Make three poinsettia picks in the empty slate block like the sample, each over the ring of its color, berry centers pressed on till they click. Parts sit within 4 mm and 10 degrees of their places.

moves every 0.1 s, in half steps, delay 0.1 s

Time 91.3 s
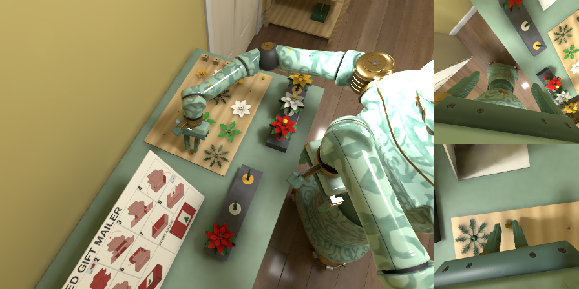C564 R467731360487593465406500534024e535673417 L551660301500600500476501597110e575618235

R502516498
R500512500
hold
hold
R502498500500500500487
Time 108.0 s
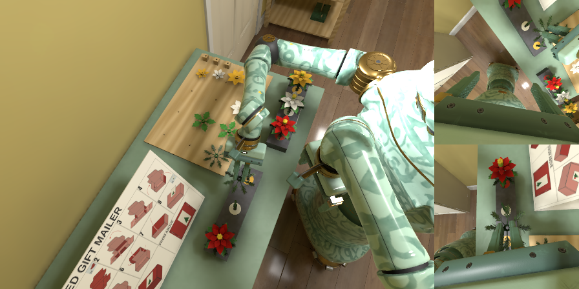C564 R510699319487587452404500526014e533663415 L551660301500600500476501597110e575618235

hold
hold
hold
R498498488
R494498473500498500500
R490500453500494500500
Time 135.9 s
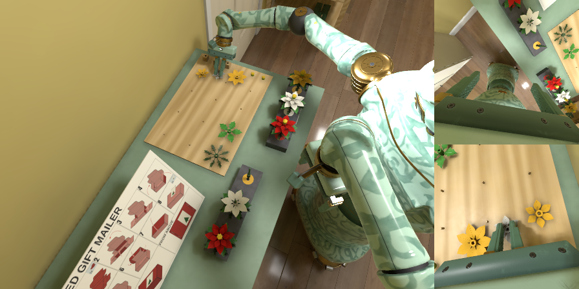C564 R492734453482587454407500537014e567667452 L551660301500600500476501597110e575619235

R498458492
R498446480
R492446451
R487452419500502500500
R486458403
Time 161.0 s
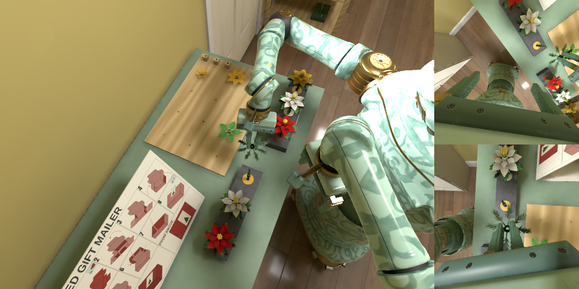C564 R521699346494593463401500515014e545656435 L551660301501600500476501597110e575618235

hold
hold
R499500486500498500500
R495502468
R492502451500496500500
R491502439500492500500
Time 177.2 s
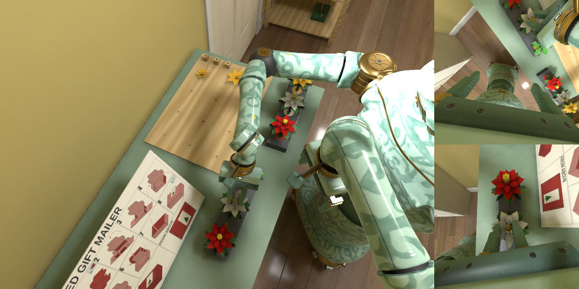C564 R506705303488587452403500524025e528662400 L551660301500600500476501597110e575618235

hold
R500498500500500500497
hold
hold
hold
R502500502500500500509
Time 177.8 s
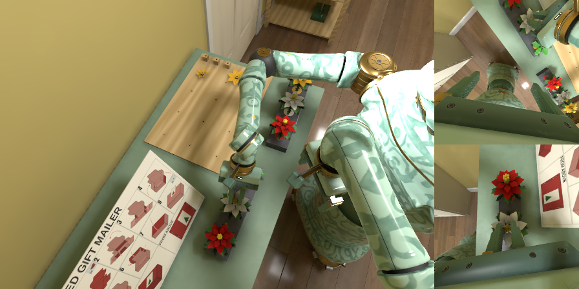C564 R506705303488587452403500524018e528662400 L551660301500600500476501597110e575618235

hold
hold
R500498500
R501492504
R504480509
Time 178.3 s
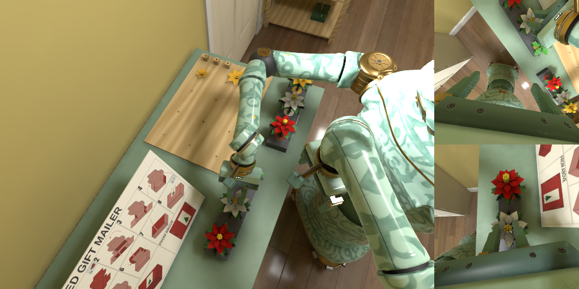C564 R506705304488587452403500524027e528662400 L551660301500600500476501597110e575618235

R507462521
R509440535
R500440557500500500497
R480462582500502500500
R465486595500504500500
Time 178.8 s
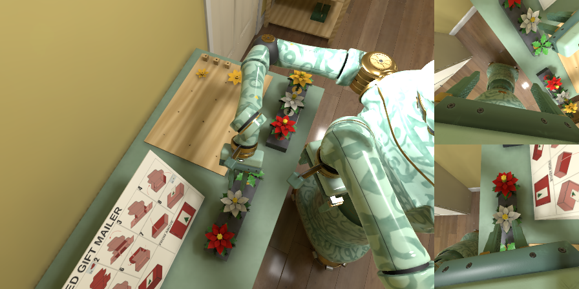C564 R506693314487587452403500525024e530656407 L551660301500600500476500597110e575618235

R460498600
R460504602500504500500
R465506604
R469508603500504500500
R473510606
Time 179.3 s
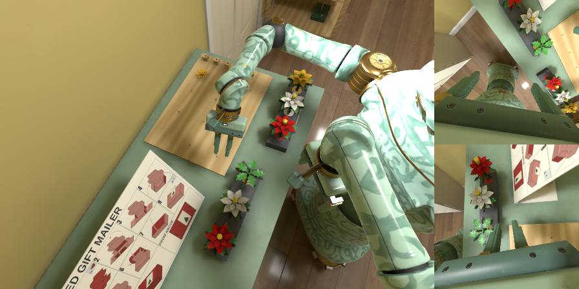C564 R495693341486586452404500528024e539657427 L551660301500600500476500597110e575618235

R480512607502504500500
R483514606502506500500
R487516605
R494518608500504500500
R498520607500504500500
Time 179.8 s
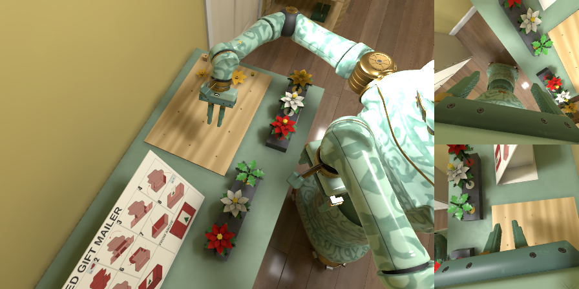C564 R490698370484587453405500532024e552659441 L551660301500600500476500597110e575618235

R504522607500504500500
R510524606500504500500
R514524603502504500500
R518526605502504500500
R524528603500504500500
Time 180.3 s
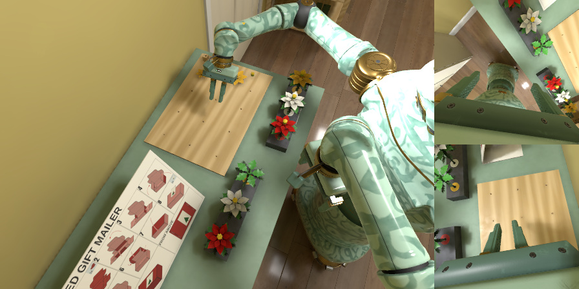C564 R491704399482586453406500535024e566660452 L551660301500600500476500597110e575618235

R527530601500504500500
R533530597500504498500
R537532596502504498500
R541532596502504500500
R544532593500504500500
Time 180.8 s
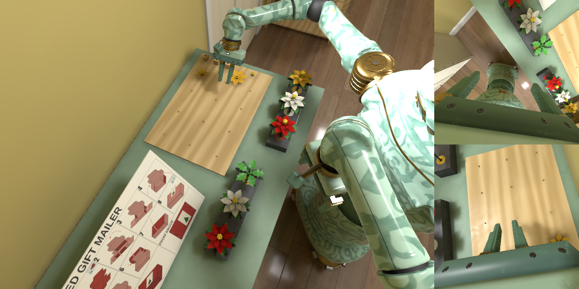C564 R500713426481587454408500539024e580659458 L551660301501600500476500597110e575618235

R546534592500504500500e541498512
R547534588e539502510
R546532580500504500500
R538524564
R528518543502502500500
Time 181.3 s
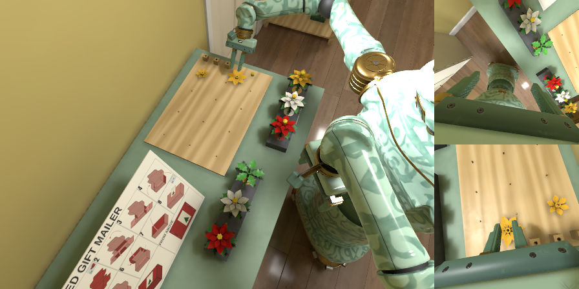C564 R511721450479586454409500542024e591658461 L551660301500600500476500597110e575618235

R513510524
hold
R502500502
hold
hold
R498506492
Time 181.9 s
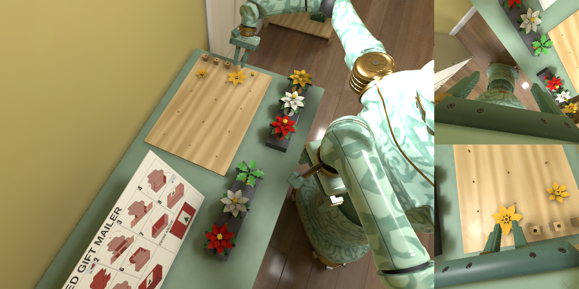C564 R514724454479587455409500542024e593658462 L551660301500600500476501597110e575618235

R494516483
R491528475
R490534471
R493528479
R498522488
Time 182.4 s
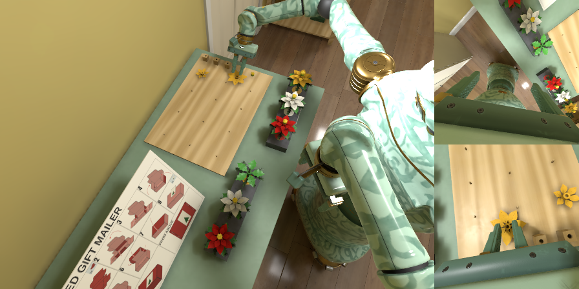C564 R512730449479587455409500542024e591658461 L551660301500600500476501597110e575618235

R499518496
R500516500
hold
R500502502
R500500502500500500496
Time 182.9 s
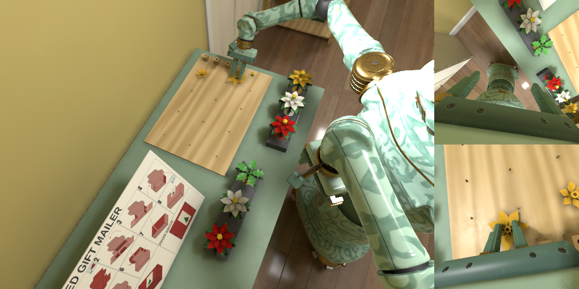C564 R512734448479586455410500543024e589659461 L551660301500600500476501597110e575618235

hold
hold
R502500498500500500496
hold
R500498500500500500496
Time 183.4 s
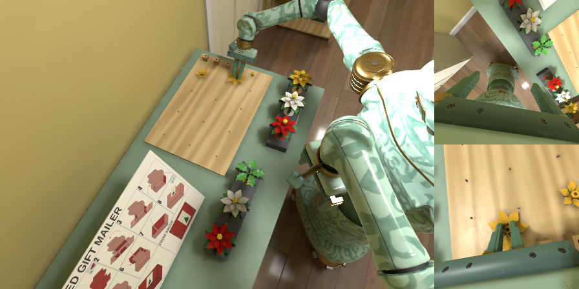C564 R512734448479586454410500543016e589659461 L551660301500600500476501597110e575618235

hold
R500498500500500500496
hold
R502488500
R502476500
R499458494
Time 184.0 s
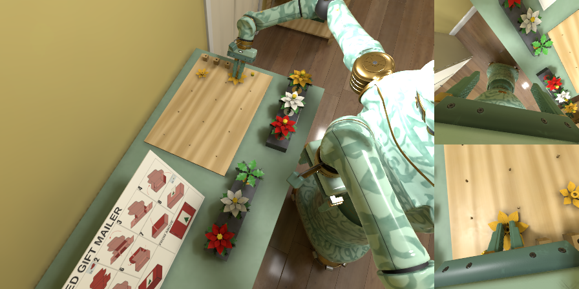C564 R512733448479587455410500543014e589659461 L551660301500600500476501597110e575618235

R496444480
R490442451500496500500
R484446424500492500500
R483450408500492500500
R483454399498492500500
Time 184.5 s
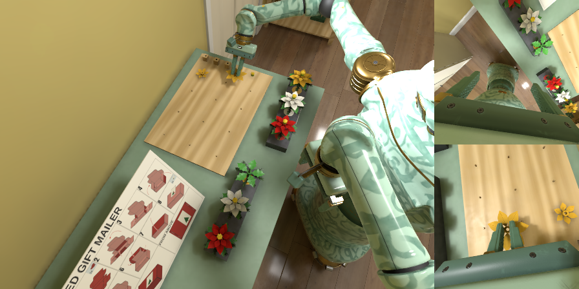C564 R510720438480587455408500540014e591657461 L551660301500600500476501597110e575618235

R486458397498492500500
R491462398498492500500
R496464395500492500500
R500466396500492500500
R504470395498492500500
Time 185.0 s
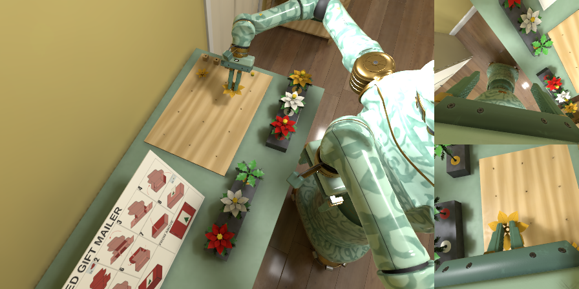C564 R507710414483587453406500534014e584658460 L551660301501600499476501597110e575618235

R508472394498492500500
R512476393500492500500
R516478392500492500500e444498477
R520482393498492500500
R524482393498492500500
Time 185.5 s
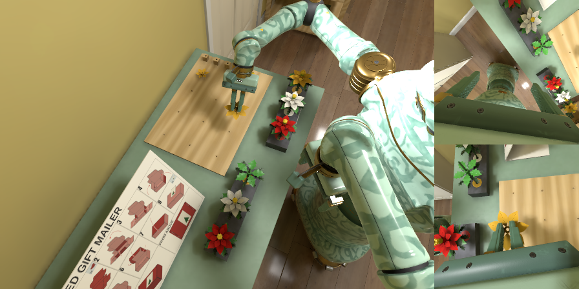C564 R509702382487587452404500526014e571659455 L551660301500600499476501597110e575618235

R529488394498492500500
R531490395500492500500
R533492403500494500500
R532494411498494500500
R525496435e462496465
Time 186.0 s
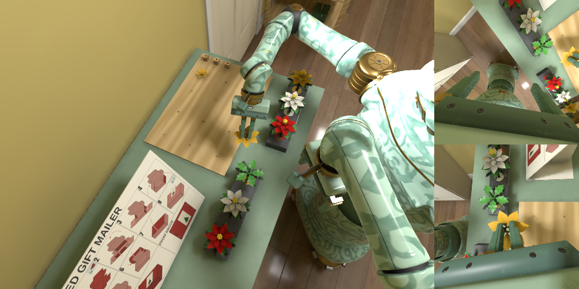C564 R517699354490587451402500520014e555660444 L551660301501600499476501597110e575618235

R514496462
R506496482500498500500
hold
hold
hold
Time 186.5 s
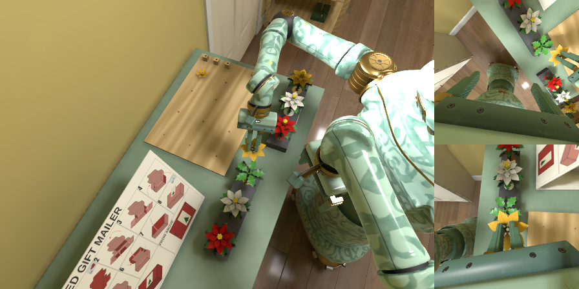C564 R521699344492587451401500517014e549659438 L551660301500600500476501597110e575618235

hold
R499500488
R496502472
R494504452
R492504440
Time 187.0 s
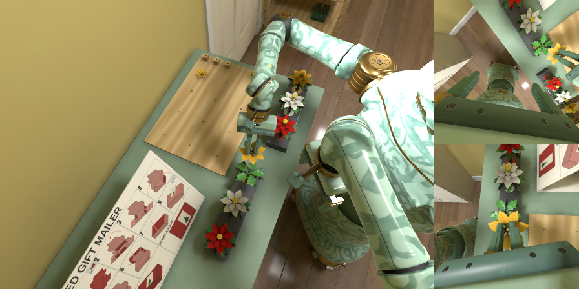C564 R520699340492587451401500517014e547659436 L551660301500600500476501597110e575618235

R493504446
R496506462
R498510480
R501514494
R500516500
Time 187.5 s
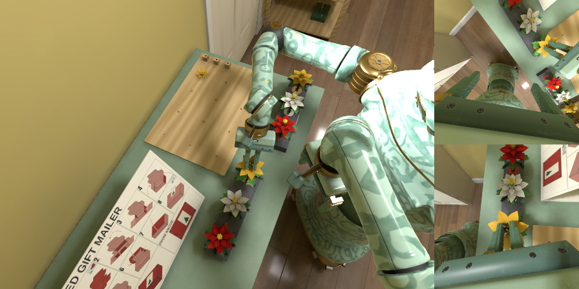C564 R518701329492587451401500517014e539660426 L551660301500600500476501597110e575618235

R500518500
R502524500
R502530500
R500528502
R500520502
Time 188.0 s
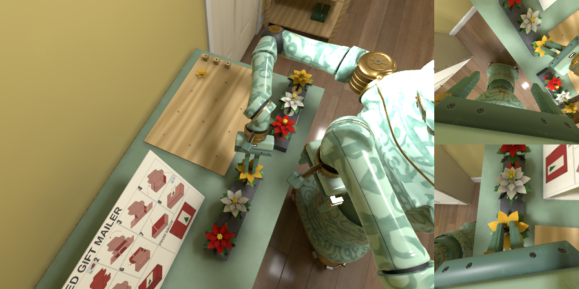C564 R518708329492587451401500517014e539664426 L551660301500600500476501597110e575618235

hold
hold
hold
hold
R502498500500500500511
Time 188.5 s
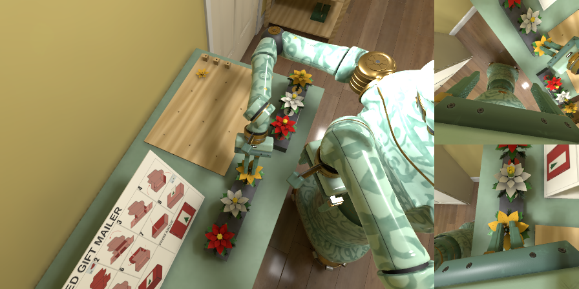C564 R518710329492587451401500517014e539665426 L551660301500600500476501597110e575618235

hold
hold
R500500500
R501494504
R502484510
R505462522
